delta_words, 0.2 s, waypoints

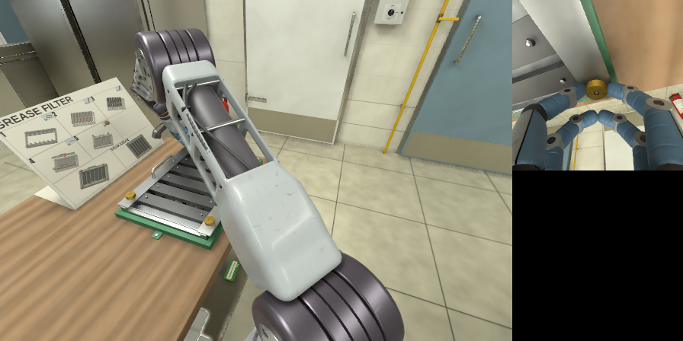R -259 472 787, 28 90 33, -76 0 65, 23, tips 19 -20 147, 18 19 146, -18 7 143, -18 -7 143. Base. Camera 535, 0 62 79, 100 0 0

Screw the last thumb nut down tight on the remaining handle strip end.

R left 3 away 3 ccw 20 open 1t500499499i500501499m500501499r500499499 B500500500
